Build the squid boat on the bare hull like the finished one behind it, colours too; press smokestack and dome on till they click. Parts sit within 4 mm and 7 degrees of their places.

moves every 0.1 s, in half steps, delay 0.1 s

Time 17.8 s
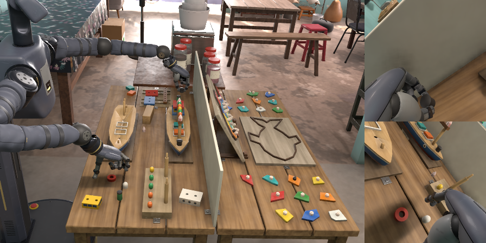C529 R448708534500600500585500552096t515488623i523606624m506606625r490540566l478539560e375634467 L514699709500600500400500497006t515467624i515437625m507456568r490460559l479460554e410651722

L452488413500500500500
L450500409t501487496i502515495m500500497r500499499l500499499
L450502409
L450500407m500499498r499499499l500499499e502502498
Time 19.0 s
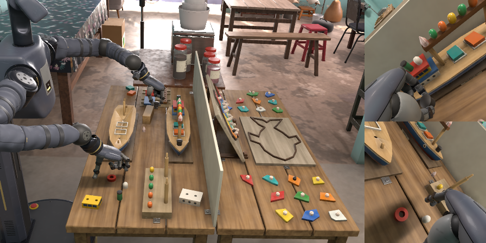C529 R448709534500600500585500552096t515488623i523606624m506606625r490540566l478539560e375634467 L481695647502600500400502497006t515467624i515437625m507455563r490458556l478458551e416652716

L450500407
L450500407
L450502407500500500500e543508433
L450502407e543504425
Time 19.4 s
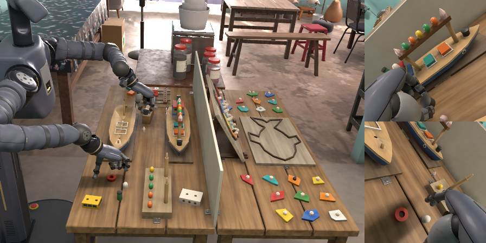C529 R448708534500600500585500552096t515488623i523606624m506606625r490540566l478539560e375634467 L470695626502600500400502497006t515467624i515437625m507455563r490458556l478458551e426655702

L450500407
L450498407
L450500409
L450500409e528488407
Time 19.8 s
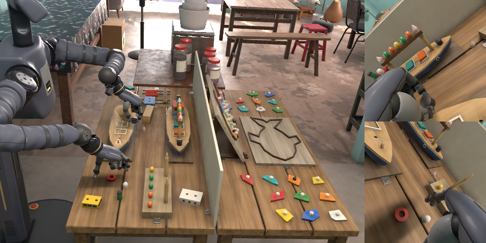C529 R448708534500600500585500552096t515488623i523606624m506606625r490540566l478539560e375634467 L460695608502600500400502497006t515467624i515437625m507455563r490458556l478458551e432657688

L452502411e524474408
L459508425500500498500e516478420
L469518445e509482438
L483522472e503490468
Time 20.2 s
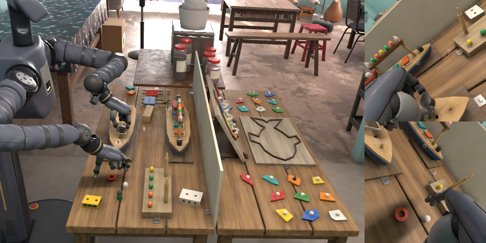C529 R448709534500600500585500552096t515488623i523606624m506606625r490540566l478539560e375634467 L449696588503600501400503497006t515467624i515437625m507455563r490458556l478458551e438652665

L496520492e500502492
L500514500e500504504
Le500502502
hold
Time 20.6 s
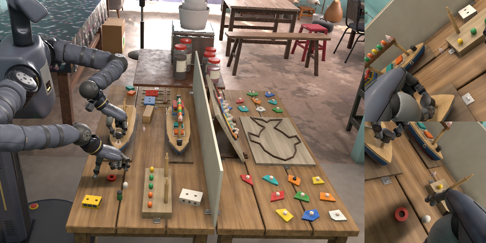C529 R448708534500600500585500552096t515488623i523606624m506606625r490540566l478539560e375634467 L448700585503600500400503497006t515467624i515437625m507455563r490458556l478458551e438653664

hold
hold
L498502502500502498500
L496506502
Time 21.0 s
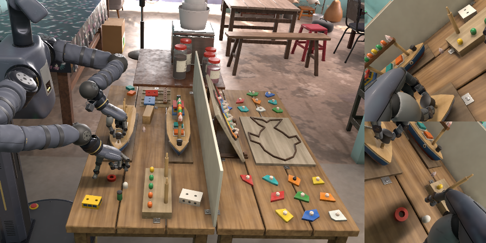C529 R448708534500600500585500552096t515488623i523606624m506606625r490540566l478539560e375634467 L448700585503600500400503497006t515467624i515437625m507455563r490458556l478458551e438653664

L496508502498500498500
L498508500
L500510500
L500510500
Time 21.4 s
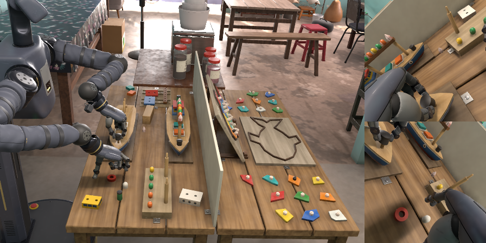C529 R448708534500600500585500552096t515488623i523606624m506606625r490540566l478539560e375634467 L448702586504600499400504497006t515467624i515437625m507455563r490458556l478458551e437654664

L500508500
L500508500
L498510500
L498510500
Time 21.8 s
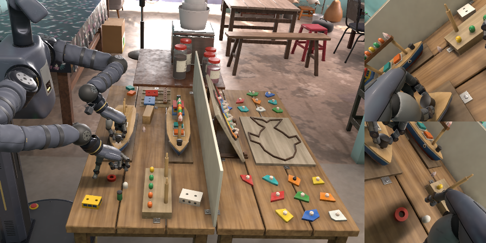C529 R448708534500600500585500552096t515488623i523606624m506606625r490540566l478539560e375634467 L448704585504600499400504497006t515467624i515437625m507455563r490458556l478458551e437655664

L500508500
L500508500
hold
hold
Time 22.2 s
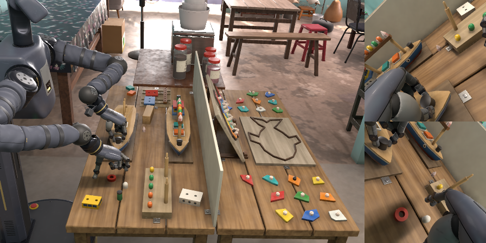C529 R448708534500600500585500552096t515488623i523606624m506606625r490540566l478539560e375634467 L448706585504600499400504497006t515467624i515437625m507455563r490458556l478458551e437656664

hold
Lt500493498i501508498
L500496500t500499500i500501500
Lt500501500i500499500
Rt500504501i500493501m500496500 Lt500502500i500497500
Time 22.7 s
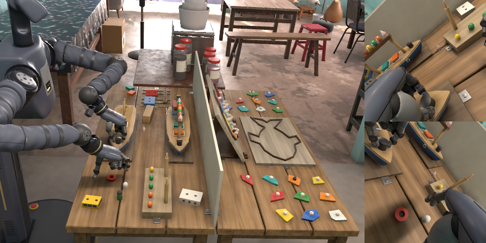C529 R448708534500600500585500552096t515488623i523606624m506606625r490540566l478539560e375634467 L448706585504600499400504497007t515468624i515437625m507455563r490458556l478458551e437656664

R500500504t500512501i500485501m500488500 L498492500t500504500i500497500
R500502510i501486501m500488500 L498478502t500507500i500494500m500501503r500501502l500501501
R498502516t500513500i501489500m500488500 L500456502i500496500m500501507r500503503l501502505
R496504520t500512500i500489500m500488500 L502436500m500502507r500501506l500501503e508458498
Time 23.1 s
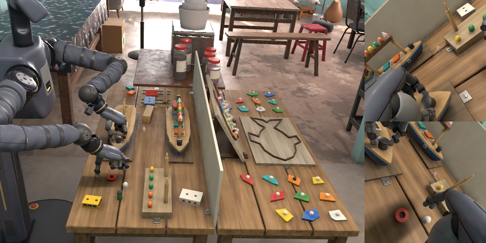C529 R448709535500600500585500552081t515498624i523592626m506596625r490540566l478539560e375635467 L447703586504600499400504497014t515473624i515432625m507455563r490458556l478458551e437655664

R496506526t500512500i500491500m500488500 L500422500m499500506r500501504l501502505e512418498
R497508528t500506500i500496500m500495500 L498416504m499500505r500500503l501501504e510394502
R496514526t500504500i500498500m500495500 L498420522500504500500m500500502r500500502e500426522
R496520522t500510499i499494499m500495499r500500499l501500499 L499432548500506500500m500500502r500500502l500500502e495466550
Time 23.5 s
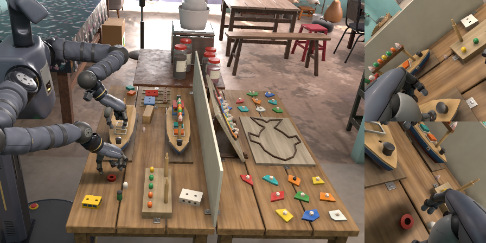C529 R448710541500600500585500552056t515511624i524581626m506583625r490540566l478539560e380639467 L448685586505600499400505498018t515476624i515429625m506457572r490460562l479461558e439636666

R498520518t500502500i500499500m500498500r500501500l501500500 L497464578502512502500r500500502
R500516512t500510499i500495499m500494499r500500499l501500499 L498494600500516502500r500500502l500500501
R498514506t500497500i500503500m500501500r500500501l500500501 L496510608500516502500m500500501r500500502
R498510502 L496512606500516500500e452510629
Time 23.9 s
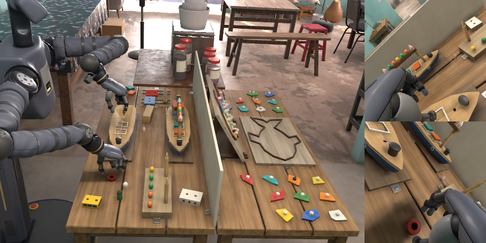C529 R447714544500600500585500552046t515517624i524578625m506579625r490540566l479539559e383641468 L447678601504600499400504506018t515476624i515429625m506457573r490460565l478461559e436636683

R500506500 L496514604502516500500e436504629
L496514606502516502500
Rr500500499l500500499 L498514606500516502500
L500512606500516500500
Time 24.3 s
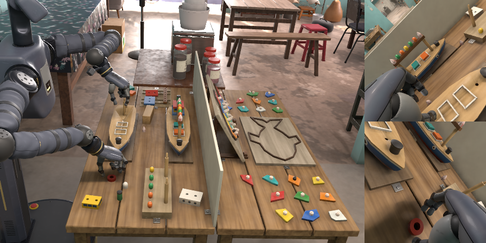C529 R447716544500600500585500552051t515514624i523580625m506580625r490540567l479539560e384641468 L446681625503600499402503518018t515476624i515429625m506457574r490460566l479461559e422638711

L502512608500516500500
L502512608502516502500
L496514608502516502500
L490514606500516500500
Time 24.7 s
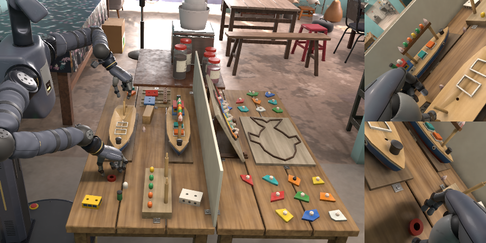C529 R447716544500600500585500552051t515514624i523580625m506580625r490540566l478539559e384641468 L446684648503600499405503530018t515476624i515429625m506457574r490460566l479461559e396640734

L490514606500516500500
L492512608502516500500
L496512608502516502500
L498514606500516502500
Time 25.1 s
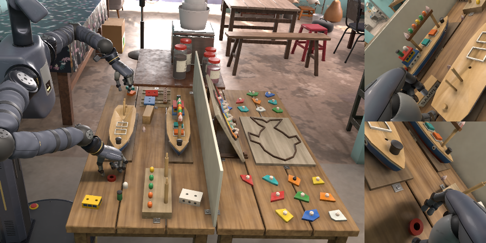C529 R447716544500600500585500552051t515514624i523580625m506580625r490540566l478539559e384641468 L444687672503600499409503542018t515476624i515429625m506457574r490460566l479461559e367639743

L498514606500516500500
L496514606502516500500
L496512606502516500500
L496514606502518502500
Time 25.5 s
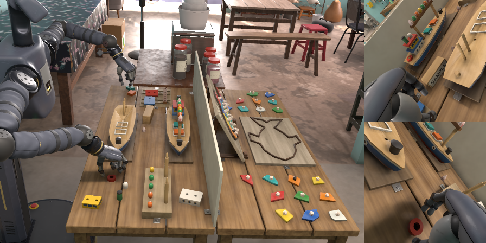C529 R447716544500600500585500552051t515514624i523580625m506580625r490540566l478539559e384641468 L443690696502600499415502552018t515476624i515429625m506457574r490460566l479461559e351637743

L496514606502518502500
L496514606500516500500
L496514604500516500500
L496514604502518500500
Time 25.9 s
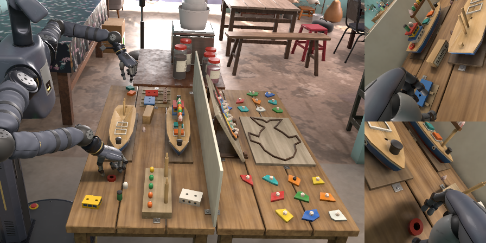C529 R447716544500600500585500552051t515514624i523580625m506580625r490540566l478539559e384641468 L442693719501600499422501562018t515476624i515429625m506457574r490460566l479461559e346636743

L498512606502518502500
L498514604502516502500
L498516598502516500500
L496520586502514500500
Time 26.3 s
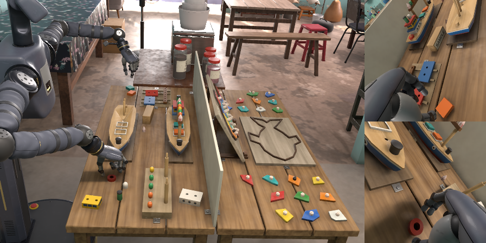C529 R447716544500600500585500552051t515514624i523580625m506580625r490540566l478539559e384641468 L441696742500600499430501572018t515476624i515429625m506457574r490460566l479461559e351638743

L497534558502510500500
L499546530
L500542512
Re500502500 L500528504e510498500
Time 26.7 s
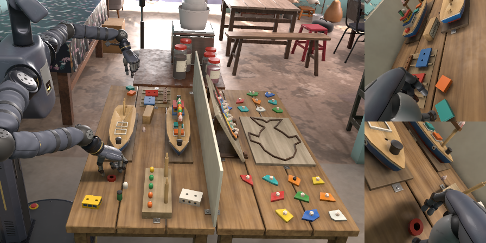C529 R447716544500600500585500552051t515514624i523580625m506580625r490540566l478539559e384641468 L441703756500600499436501577018t515476624i515429625m506457574r490460566l479461559e359640743

L500514500
hold
hold
hold
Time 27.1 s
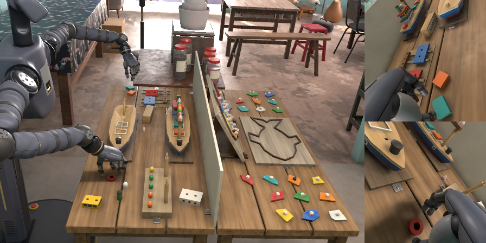C529 R447716544500600500585500552051t515514624i523580625m506580625r490540566l478539559e384641468 L441707756500600500436500577018t515476624i515429625m506457574r490460566l479461559e360640743

R500506500t500503500i500496500m500496500
R500512500t500504500i500498500m500499500
R500520500t500509500i500496500m500497500r500500498l501500499
R500526500t500504500i500495500m500496500r500500501l501500500
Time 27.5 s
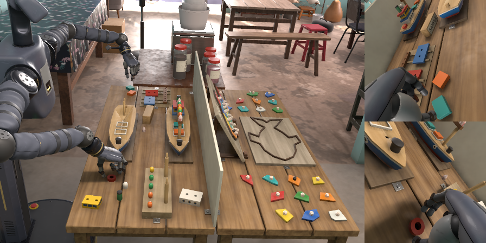C529 R447718544500600500585500552046t515517624i523578625m506578625r490540566l478539559e384642468 L441707756500600500436500577018t515476624i515429625m506457574r490460566l479461559e360640743

R498522498t500503500r500500501
R498516498t500502500i500496500m500496500l500500501
Rt500503500i500496500m500496500
Ri500496500m500496500
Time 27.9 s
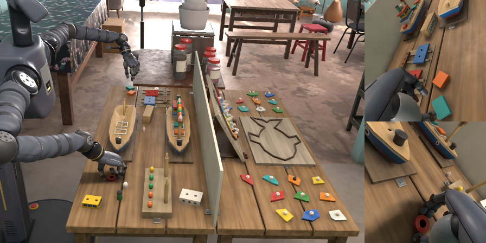C529 R447722544500600500585500552036t515521624i523573625m506573625r490540566l479539560e385644468 L441707756500600500436500577018t515476624i515429625m506457574r490460566l479461559e360640743

Rt500503500i500496500m500496500
Rt500503500i500496500m500496500
Rt500503500i500496500m500496500
Rt500499500i500495500m500496500
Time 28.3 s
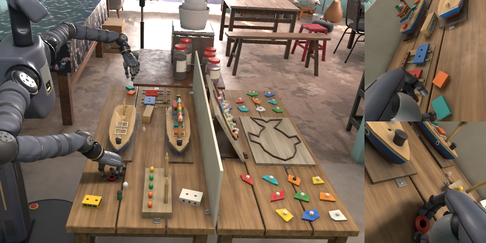C529 R447722544500600500585500552029t515524624i523568625m506568625r490540566l479539560e385644468 L441707756500600500436500577018t515476624i515429625m506457574r490460566l479461559e360640743

R500492500t500502500i500499500m500499500
R500480500t500510498i500497499m500498499r500501498l500500498
R500458500t501518496i499495498m500496498r500500497
R500440502t501517496i499493498m500494498r500500497l501500497
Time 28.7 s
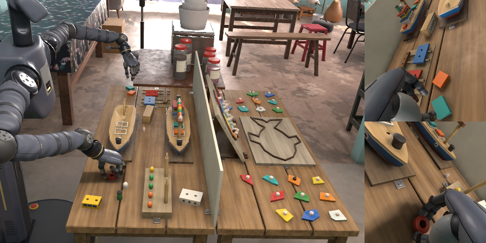C529 R447719544500600500585500552027t515525624i524567625m506568625r490540565l479539559e385643468 L441707756500600500436500577018t515476624i515429625m506457574r490460566l479461559e360640743

R504430512t501515496i499492498m500490497r500500497
R511430528r500500497l501501497
R519444556t501514496m500489496r500500497
R526462582t501514496i500497499r500500497l500500498
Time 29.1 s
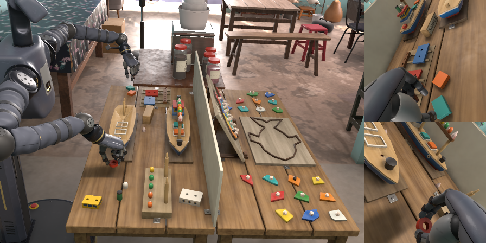C529 R449704548500600500585500552022t516528624i523562624m506568625r490540561l479540555e384641468 L441707756500600500436500577018t515476624i515429625m506457574r490460566l479461559e360640743

R522474600i500498500m500488496r500500497l500500498
R514478606e615562560
R500478608r500501498l500501498e613552572
R490478606e608544584
